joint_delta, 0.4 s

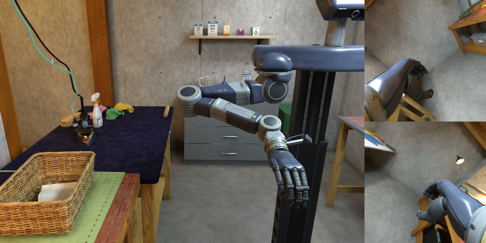R joints 76 80 -113 130 -1 -49 83, 471 -198 1083, 49 7 -87, 86 12 49, 49, tips 15 15 124, 21 79 125, 4 79 125, -13 79 121, -28 82 109. L joints -98 -41 75 131 1 -62 47, 464 170 1066, 44 -7 -89, -89 5 -45, 49, tips 14 -15 124, 21 -79 125, 4 -79 125, -13 -79 121, -27 -82 109. Torso joints 680. Base. Camera 1130 -414 1511, -94 -11 -32, -11 99 0

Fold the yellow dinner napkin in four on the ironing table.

R500502502501503500500499t499500500i500499500m500500500r500500500l500500500 L594592461489546483458499t500500500i500500500m500500500r500500500l500500500 T499 B500500500
